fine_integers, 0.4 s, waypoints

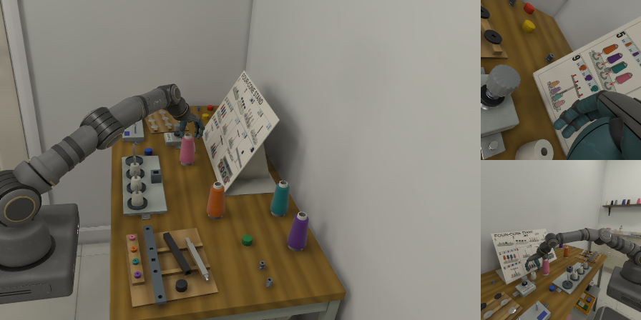R 539 443 57, 0 0 -100, 87 50 0, 45, tips 13 10 104, 18 68 105, 3 68 105. Base. Camera 314 -892 780, 26 82 -51, 97 -24 10
53925,44285,5695,15760,27167,25,4492,1263,1046,10409,1789,6780,10522,316,6816,10532,0,0,0

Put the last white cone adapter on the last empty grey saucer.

53874,44275,2889,15762,27169,21,4524,1273,1021,10409,1785,6798,10524,320,6823,10529,7,1,4
